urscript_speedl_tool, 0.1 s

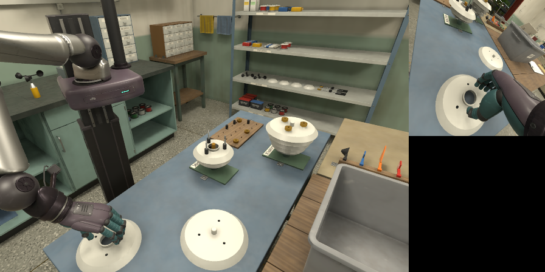R -280 525 387, -1 100 5, 97 0 23, 55, tips 15 12 124, 21 81 125, 4 82 125, -13 83 122, -27 85 109. Base. Camera 577, -1 51 86, 100 3 0

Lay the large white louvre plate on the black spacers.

speedl(in_tool([0.005, 0.012, -0.002, 0.00, 0.00, 0.00]), a=5)
rq_move(110)
set_thumb([0.000, 0.000, 0.000])
set_index([0.000, 0.000, 0.000])
set_middle([0.000, 0.000, 0.000])
set_ring([0.000, 0.000, 0.000])
set_little([0.000, 0.000, 0.000])
set_base([0.000, 0.000, 0.00])
